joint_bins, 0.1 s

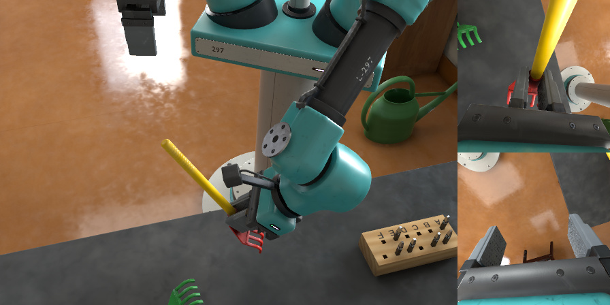R joints -25 28 94 -19 69 107, 594 -115 1130, 0 1 -100, 96 28 0, 93. L joints -7 53 81 31 46 86, 697 63 877, 3 -67 -74, -98 -15 10, 17. Camera 1173 196 1544, -66 -21 -72, -31 95 1

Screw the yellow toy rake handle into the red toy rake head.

131 124 132 127 127 126 251 124 129 128 109 125 149 0
